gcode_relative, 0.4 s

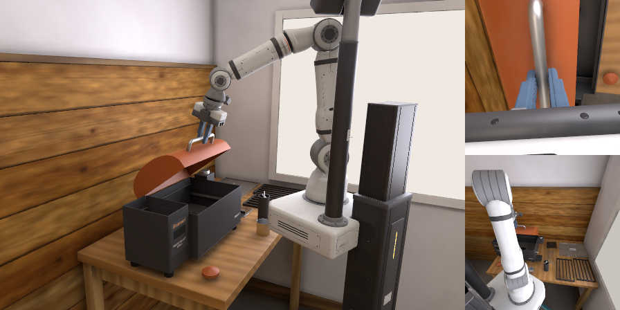R 369 327 398, 29 13 -95, -86 -40 -32, 14. Base. Camera -636 1012 631, 75 -62 -23, -63 -77 2

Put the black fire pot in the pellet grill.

G91 G1 X-45.3 Y-20.9 Z-57.0 A0.0 B0.0 C0.0 S9.1
